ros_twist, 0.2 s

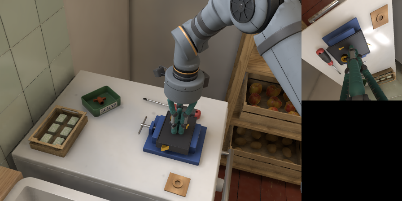R 470 -400 68, -1 0 -100, -25 97 1, 8. Camera 395 221 714, 19 -73 -66, -96 -28 4

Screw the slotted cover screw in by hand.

twist: {linear: {x: 0.000, y: 0.001, z: 0.000}, angular: {x: -0.05, y: 0.02, z: -2.00}}
gripper: {position: 0.006}
